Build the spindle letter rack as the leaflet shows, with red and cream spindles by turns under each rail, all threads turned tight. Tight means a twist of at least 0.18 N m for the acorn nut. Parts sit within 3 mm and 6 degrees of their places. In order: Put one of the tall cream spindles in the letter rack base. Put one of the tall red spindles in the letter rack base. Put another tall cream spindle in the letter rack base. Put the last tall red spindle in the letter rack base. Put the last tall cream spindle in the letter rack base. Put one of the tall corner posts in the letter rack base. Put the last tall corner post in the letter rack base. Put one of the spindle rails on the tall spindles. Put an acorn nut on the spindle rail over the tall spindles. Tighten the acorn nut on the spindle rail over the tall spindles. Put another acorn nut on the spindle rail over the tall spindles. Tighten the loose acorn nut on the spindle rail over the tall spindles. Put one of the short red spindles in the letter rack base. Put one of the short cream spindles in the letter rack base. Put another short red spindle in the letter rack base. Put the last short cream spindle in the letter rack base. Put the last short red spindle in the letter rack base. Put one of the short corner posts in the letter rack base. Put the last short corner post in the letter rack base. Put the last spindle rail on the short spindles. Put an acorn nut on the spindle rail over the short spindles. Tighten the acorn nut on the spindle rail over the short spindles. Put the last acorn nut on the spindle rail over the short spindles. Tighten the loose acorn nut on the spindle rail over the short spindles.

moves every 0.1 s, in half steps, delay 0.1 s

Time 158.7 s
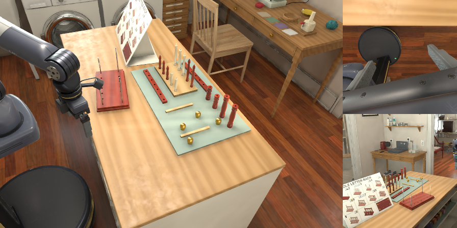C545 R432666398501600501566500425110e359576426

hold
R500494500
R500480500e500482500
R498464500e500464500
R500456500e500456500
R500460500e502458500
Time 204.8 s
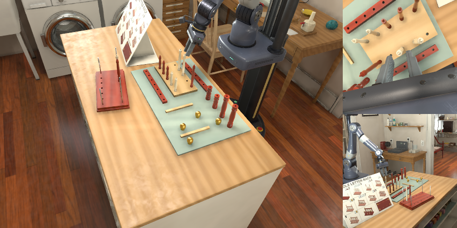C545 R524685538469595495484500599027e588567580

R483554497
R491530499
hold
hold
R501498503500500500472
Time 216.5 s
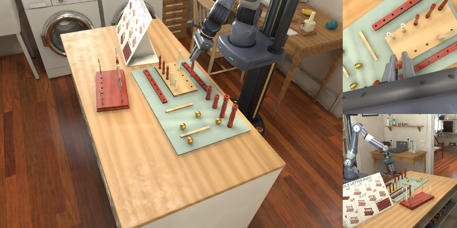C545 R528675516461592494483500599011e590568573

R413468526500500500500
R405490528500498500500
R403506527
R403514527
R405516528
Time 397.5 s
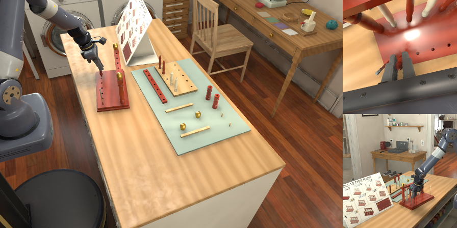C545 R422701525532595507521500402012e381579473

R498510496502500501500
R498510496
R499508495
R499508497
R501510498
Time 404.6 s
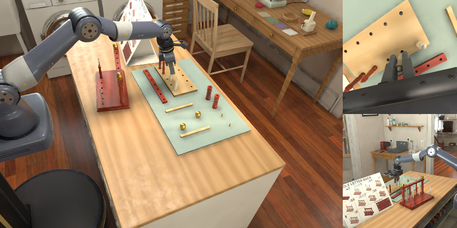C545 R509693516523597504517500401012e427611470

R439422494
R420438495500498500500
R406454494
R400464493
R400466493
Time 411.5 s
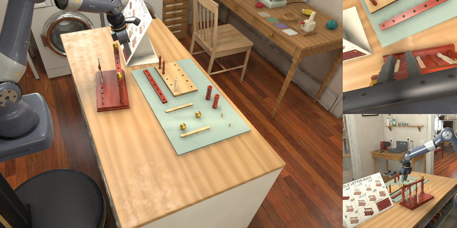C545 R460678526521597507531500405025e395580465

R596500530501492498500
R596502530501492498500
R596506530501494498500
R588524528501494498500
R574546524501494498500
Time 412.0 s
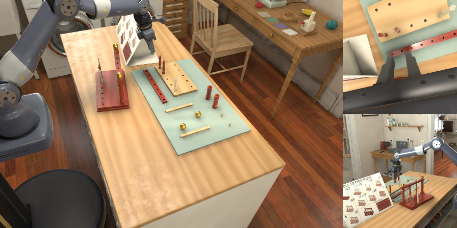C545 R487680535521597509538500407025e412597474

R554558518501494498500
R531558511501496498500
R511540504501498498500
R503516499
hold
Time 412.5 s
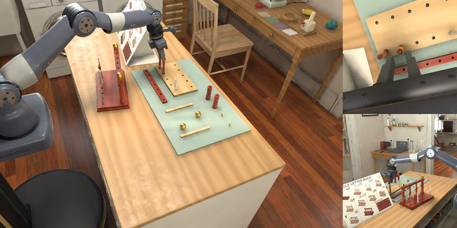C545 R497694538521597510541500409025e422615479

R499498497
hold
R503516499
R511544502
R514562504
R513560505
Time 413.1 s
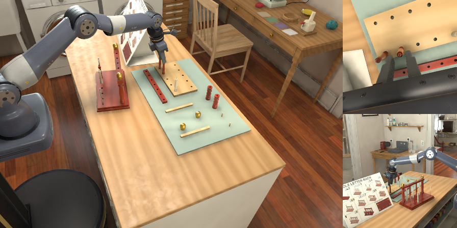C545 R498698539522597510541500409025e423619480

R508542502
R503516499
hold
R499498497
R499498497500500500475
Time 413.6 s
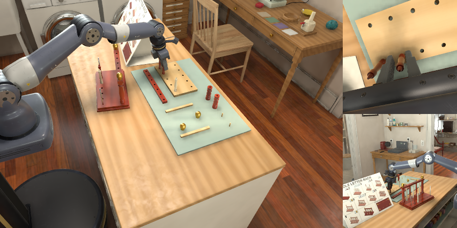C545 R501708540522597510541500409025e425626481

hold
hold
hold
hold
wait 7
R498470496
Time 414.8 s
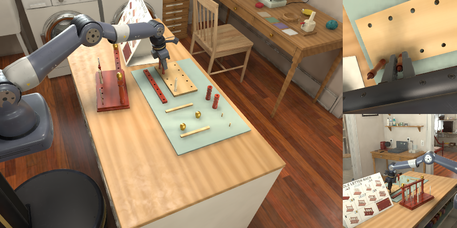C545 R501708540522597510541500409012e425626481

R496442495
R490420494500502500500
R483412490500504500500
R464412479500504500500
R440422468500504500500
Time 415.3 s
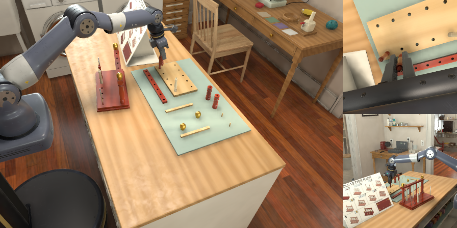C545 R498690538522597510539500408012e422616479

R422436459500506500500
R412454456499506502500
R409462454499506502500
R407464453
R404464451499504502500
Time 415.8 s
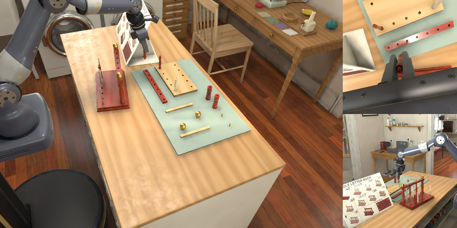C545 R475675528523597509535500406012e406589469

R406466450499506502500
R404466451500506500500
R405470452500506500500
R404482451499506502500
R407498453501506503500
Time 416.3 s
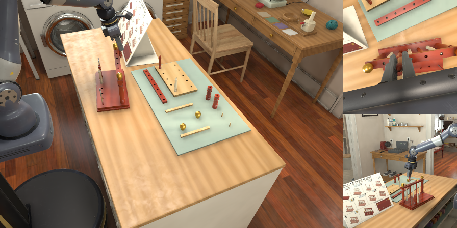C545 R448667515523597508530500404012e386572455

R412524456501506503500
R419550460499504502500
R443576471500504500500
R463594481500506500500
R481606489499506502500
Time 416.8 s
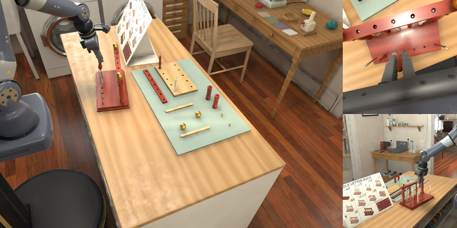C545 R428679506523597506525500403012e376567448

R493602496
R497582498502502501500
R498560496
R499530497501502498500
R501508498
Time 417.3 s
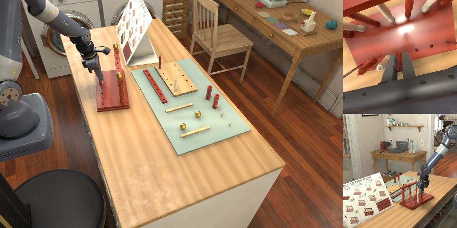C545 R426702505523597505522500402012e385574462

hold
hold
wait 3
R501502498
R501506498
R500508500
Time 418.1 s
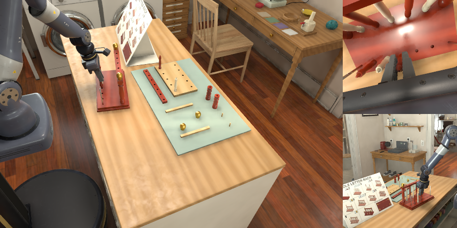C545 R426703505523597505521500402012e385575463

R500508500
R501508498
R499510497
R499510497
R498510499
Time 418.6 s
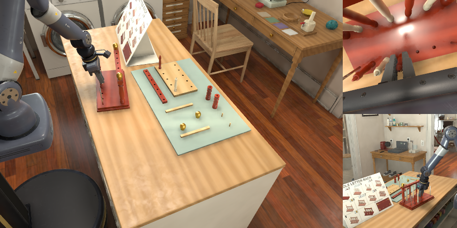C545 R426706505523597505521500402012e387576465

R500508500
R501504498
hold
hold
R501500498
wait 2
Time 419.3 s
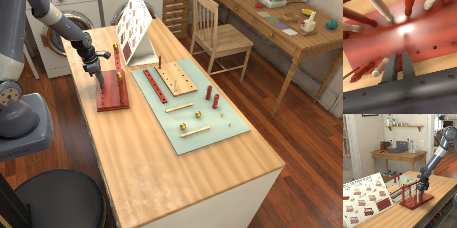C545 R426707505523597505521500402012e387577466

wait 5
R501498498500500500513
hold
hold
R499500497
R499498497
R498482499
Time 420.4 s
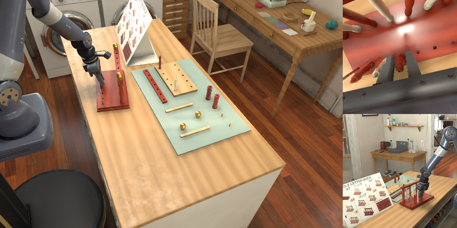C545 R426707505523597505521500402025e387577466

R498462499
R499442497
R502428497
R506420497
R515418497499502502500
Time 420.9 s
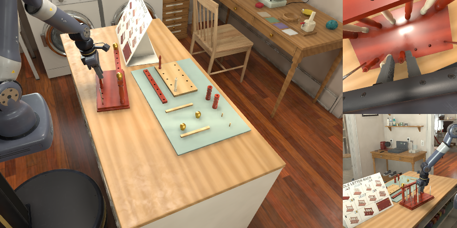C545 R426695505523597505521500402025e382572458

R540428498
R570440499501502503500
R589466498
R598488499498502503500
R601498501
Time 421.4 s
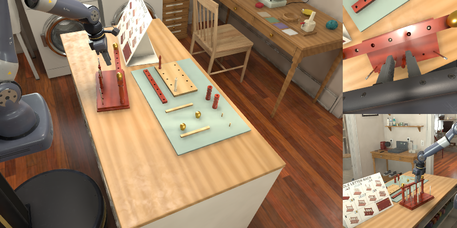C545 R440678505521598506520501402025e383569451

R601500501
R600500498500502500500
R599500497499502502500
R599500500
R599500500500502500500
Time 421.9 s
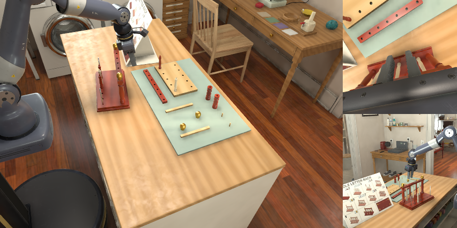C545 R471678504518598504519500402025e403580457

R602500499499502502500
R602502499
R599504500500502500500
R595510500502502501500
R585532501
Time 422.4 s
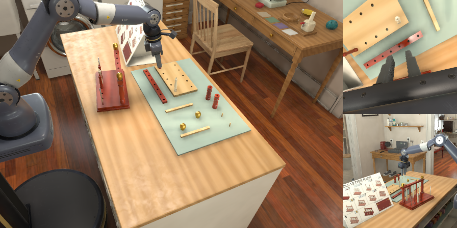C545 R497679504517599503517500402025e418593461

R572554500500502500500
R546560501
R521556500500500500500
R504530500
R501510498
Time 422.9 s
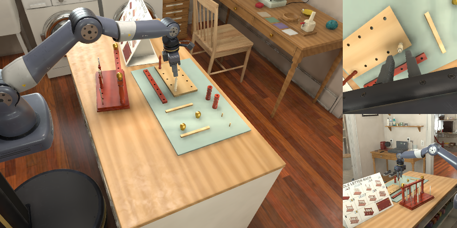C545 R513692504515599503516500401025e431613464

hold
hold
R503530499
R509560501
R509568501
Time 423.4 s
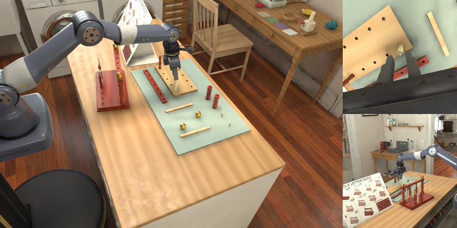C545 R514698505515599503516500401025e432615464

R507552500
R503530499
hold
hold
R499496497500500500475
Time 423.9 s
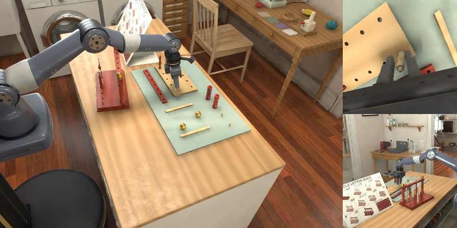C545 R515708505516599503516500401025e435623466

R499498497
hold
hold
hold
hold
R498472499
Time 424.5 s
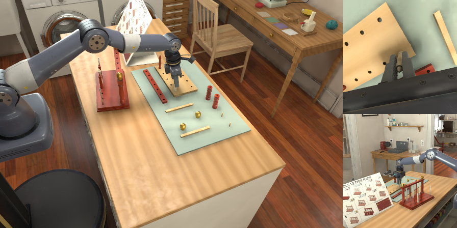C545 R515708505516599503516500401012e435623466

R497442498
R492420498
R481416496
R460416493
R437420489
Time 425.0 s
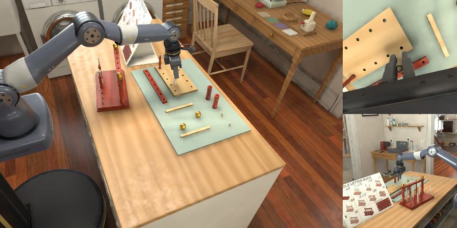C545 R513691505516599503516500401012e429609463

R417438487500498500500
R407456485
R402464485
R398466485499498502500
R399468483
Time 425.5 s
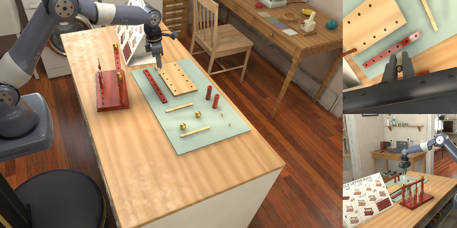C545 R489676502516599503517500402012e410585457

R401468484
R400468486
R400470486501498503500
R400472486
R401476484
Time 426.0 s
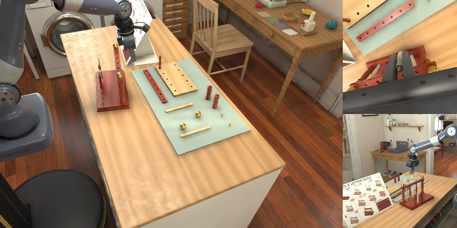C545 R464669499516599503519500402012e394573451

R398490485500500500500
R400508486500498500500
R410534487
R424558488
R444580493
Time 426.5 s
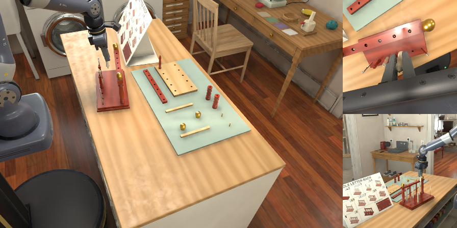C545 R434671496516599503520500402012e376566443

R465592496502498501500
R483600497
R492598498
R498576499500498500500
R498556499
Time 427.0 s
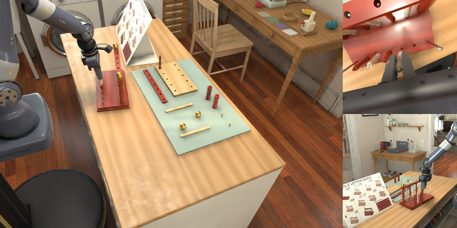C545 R427694495515599504520501402012e384570453

R499528497
R499508497
hold
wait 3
R501500498
hold
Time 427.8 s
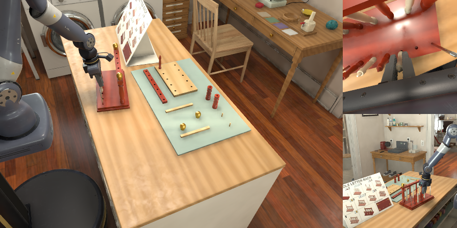C545 R427702495515599504521500402012e388573458

hold
R501498498
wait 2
R499502497
R499504497
R501508498
R501508498
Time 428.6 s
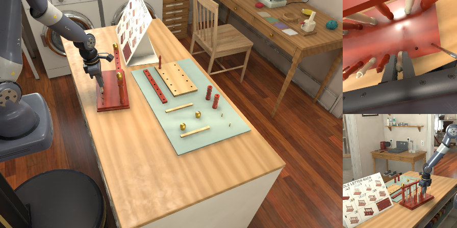C545 R427703495515599504521500402012e389574458

R498508499
R498510499
R500512500
R501512498502500501500
R500510500
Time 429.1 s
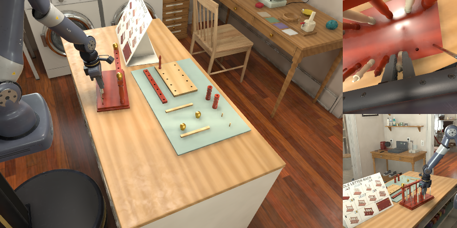C545 R427706495515599503521500402012e390575460

R500506500
R500500500
hold
hold
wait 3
R498500499500500500513
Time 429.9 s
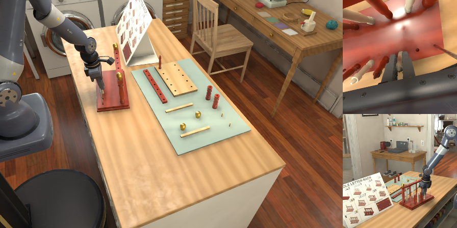C545 R428707495515599504521500402012e390575460

hold
hold
R501498498
R501492498
R499474497
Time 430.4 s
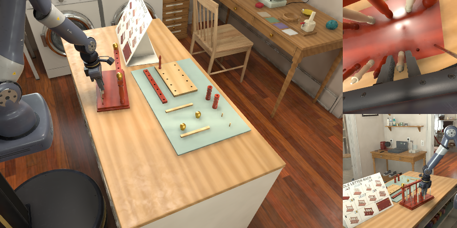C545 R427707495515599504521500402025e390575461

R499452497
R499434497
R501424498
R509416505501498498500
R520414517501494498503
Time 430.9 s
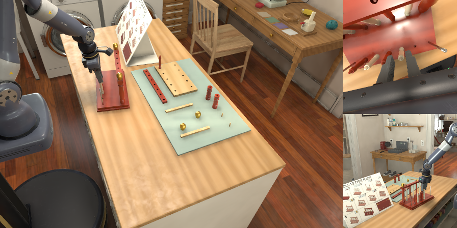C545 R428693495515599504521501402025e383570452

R543430537501494498500
R565450556499494497500
R577478566499494497500
R582496570501494498500
R583502571501494498500
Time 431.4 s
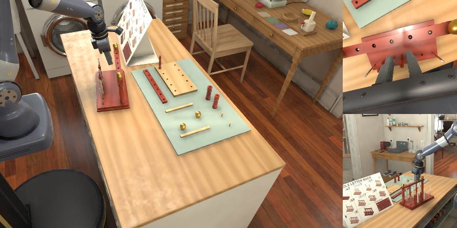C545 R444677509517598505527500404028e388572455

R583502571502494497500
R583500571502494497500
R582500570502492497500
R582502570502492497500
R582502570502494497500
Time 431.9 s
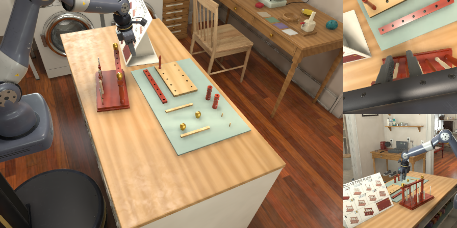C545 R465678527518598507533501406028e400584467

R582504570503494495500
R580514569503494495500
R569536561502494497500
R559556550502494497500
R537560528502496497500
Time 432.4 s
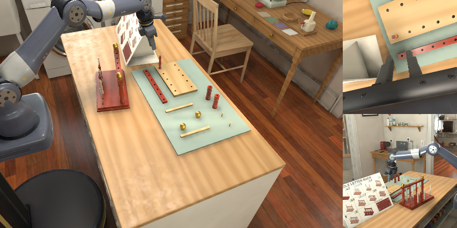C545 R487683546520598509539500408028e416610482

R516550512502496497500
R505526503
hold
R499498497
hold
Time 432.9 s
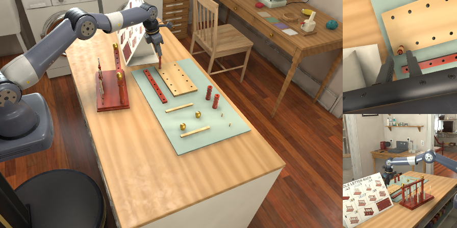C545 R492693550521597510541500409028e420622485

hold
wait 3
R504528500
R511560502
R514568504
R511554504
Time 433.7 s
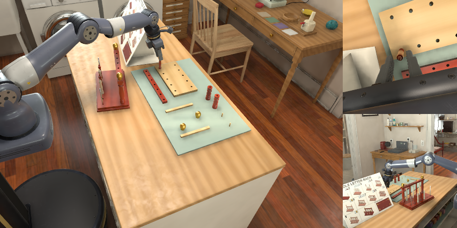C545 R494702550521597510541500409028e421627486

R506528501
hold
hold
R499498497500500500472
hold
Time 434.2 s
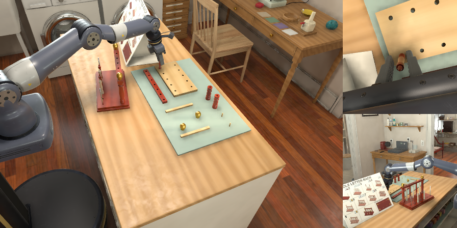C545 R495708551522597510541500409028e423633487

hold
hold
hold
hold
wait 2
R498470496
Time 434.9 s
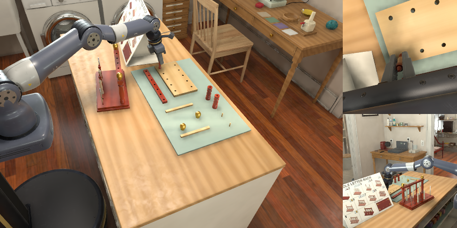C545 R495708551521597510541500409012e423634487

R498442496
R496420491500502500500
R490416481500504500500
R481414461500504500500
R472422440500504500500
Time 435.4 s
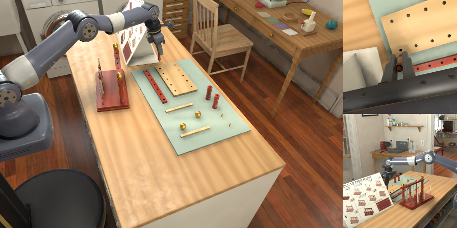C545 R493688547522597509539500408012e419618483

R464440423500504500500
R458460413499504502500
R454468408499506502500
R450468406
R445470411499504502500
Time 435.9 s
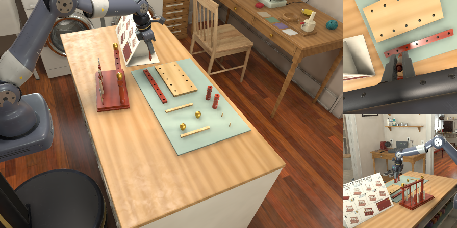C545 R483677527522597509535500407012e410593470

R441470415499506502500
R437470422
R429470424500504500500
R421470429500504500500
R419470437499504502500
